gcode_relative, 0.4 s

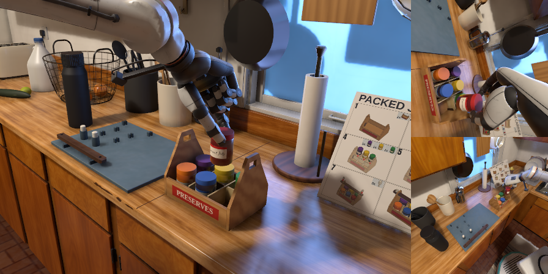R 749 -82 216, 38 -32 -87, 65 76 0, 27, tips 21 33 176, 21 99 178, 9 64 89, -14 61 79, -31 60 72. Base. Camera 392 -695 495, 42 82 -38, 89 -45 2

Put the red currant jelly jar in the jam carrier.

G91 G1 X7.0 Y-14.0 Z-61.0 A0.4 B-0.1 C-0.7 S12.2
M100 (thumb) 0.1 1.0 0.1
M100 (index) -0.2 -2.0 0.0
